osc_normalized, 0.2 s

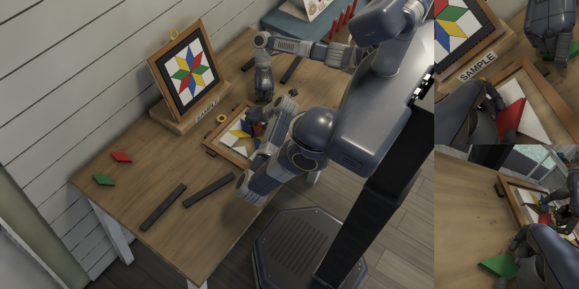R 460 -211 9, 0 0 -100, -71 71 1, 28, tips 16 17 107, 16 77 108, 6 43 74, -10 40 66, -21 39 59. L 392 -50 29, 0 -5 -100, -100 0 0, 20, tips 17 -22 107, 17 -70 108, 6 -44 65, -10 -42 57, -22 -41 52. Base. Camera -108 822 1243, 37 -46 -80, -78 -62 0

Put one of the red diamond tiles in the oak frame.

[0.004, 0.002, -0.011, 0.000, 0.000, 0.000, 0.41, 0.000, 0.000, 0.000, 0.000, 0.000, 0.000, 0.000, 0.000, 0.000, 0.000, 0.000, 0.000, 0.000, 0.000, 0.000, 0.004, -0.006, -0.020, 0.000, 0.000, 0.000, 0.90, 0.000, 0.000, 0.000, 0.000, 0.000, 0.000, 0.000, 0.000, 0.000, 0.000, 0.000, 0.000, 0.000, 0.000, 0.000, 0.000, 0.000, 0.000]
